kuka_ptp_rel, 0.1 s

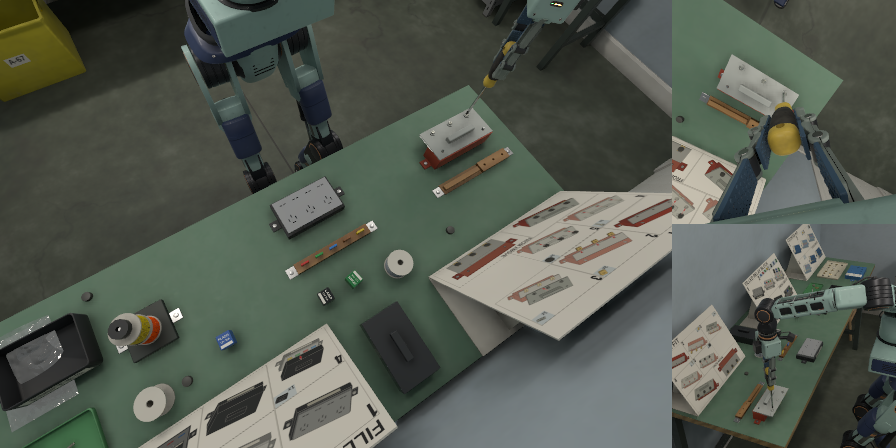R joints -85 57 -69 90 55 72 141, 423 372 217, 0 0 -100, -72 69 0, 31. Torso joints 373. Base. Camera 681 -218 701, -26 21 -94, 52 85 5

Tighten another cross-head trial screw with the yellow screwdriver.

PTP_REL {A1 0.76, A2 -1.71, A3 2.21, A4 0.33, A5 -2.11, A6 -1.47, A7 -10.68}
GRIP(24.6)
